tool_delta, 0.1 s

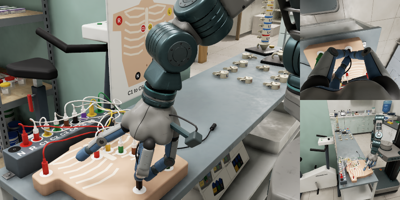R -20 378 533, -21 98 3, -98 -21 1, 116, tips 0 -16 158, 10 0 153, 0 119 142, -10 0 154. Base. Camera 459, 0 39 92, 100 0 0

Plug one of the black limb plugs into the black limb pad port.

R500499504500500500499t500500500i490500495r510500495 B500500500
